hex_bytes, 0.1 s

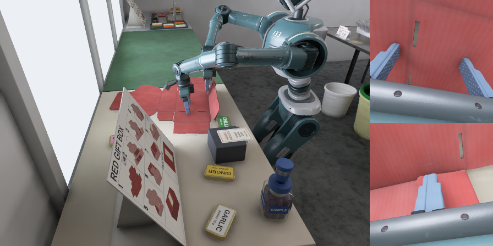R 110 636 1309, -1 100 0, 5 0 100, 0. L 5 661 1162, 16 99 -1, 4 0 100, 95. Base. Camera 678, -1 55 84, 100 2 0

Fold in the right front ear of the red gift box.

8A38047E2800800800FFF80080080080080080022E800800800
